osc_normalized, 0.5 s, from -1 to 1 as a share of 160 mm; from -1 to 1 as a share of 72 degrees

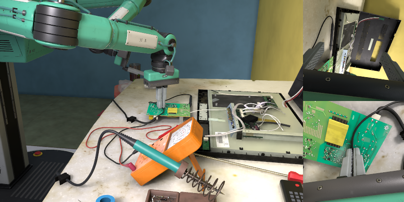R 626 -155 38, 0 1 -100, -84 -55 0, 2. L 548 33 150, 95 4 -31, 31 2 95, 110. Camera 747 -1137 413, -15 93 -35, 99 15 0

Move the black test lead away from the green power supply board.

[-0.325, 0.107, 0.050, -0.001, 0.007, -0.169, 1.00, 0.000, 0.000, 0.000, 0.000, 0.000, 0.000, -1.00]
